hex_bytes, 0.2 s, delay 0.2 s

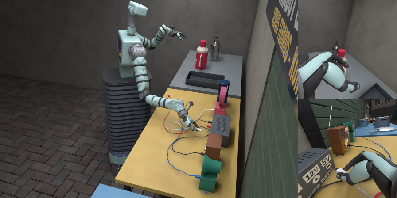R 309 978 1353, 77 61 -21, -28 2 -96, 4, tips 21 26 104, 14 48 105, 6 38 52. L 319 683 2302, 71 53 -46, -54 0 -84, 32, tips 13 -9 104, 12 -70 105, 5 -37 62. Base. Camera 1033, 0 49 87, 100 -1 0

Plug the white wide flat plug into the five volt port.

80681A83E7F57FE81AFFF7F47FD7FD8008008008008008008008008008008008009B4800800800800800800800800800800800800
